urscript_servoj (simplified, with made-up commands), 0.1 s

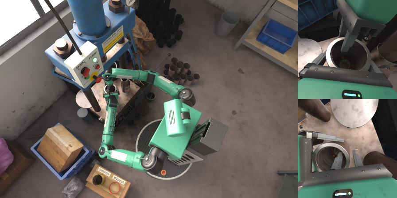R joints 58 20 -47 72 -125 98 -29, 719 -147 582, 6 15 -99, 91 -41 -1, 34. L joints 52 13 -71 86 27 -41 -150, 681 -135 562, 59 -61 -53, -72 -69 0, 110. Torso joints 334. Base. Camera 134 360 2068, 13 -37 -92, -87 -49 7
right: servoj([1.0064, 0.3448, -0.8154, 1.2635, -2.1750, 1.7061, -0.5142])
right: rq_move(176)
left: servoj([0.9080, 0.2252, -1.2414, 1.4977, 0.4763, -0.7088, -2.6180])
left: rq_move(0)
set_torso([0.334])
set_base([0.000, 0.000, 0.0000])

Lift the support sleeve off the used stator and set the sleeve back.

right: servoj([1.0014, 0.3466, -0.8171, 1.2653, -2.1766, 1.7001, -0.5139])
set_base([0.000, 0.000, 0.0003])
